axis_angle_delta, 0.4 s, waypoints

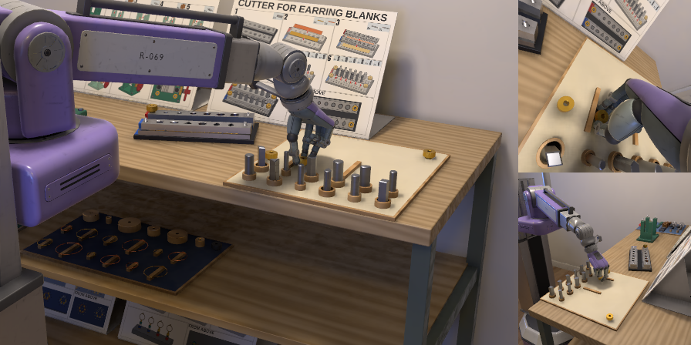R 613 -210 25, -13 4 -99, 96 -25 -14, 19, tips 15 29 121, 24 63 123, 6 64 123, -8 30 72, -17 30 63. Base. Camera -864 -854 626, 83 42 -37, 45 -89 1

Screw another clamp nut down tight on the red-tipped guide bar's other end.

position: 0.0 0.0 1.8; rotation: 0.48 0.83 -0.29 0.1; gripper: 0.4; thumb: 0.1 1.3 -0.4; index: -0.1 -0.6 -0.2; middle: -0.1 -0.8 -0.3; ring: 0.0 -0.2 -0.6; little: 0.1 -0.1 -0.4
base: 0.0 0.0 0.0
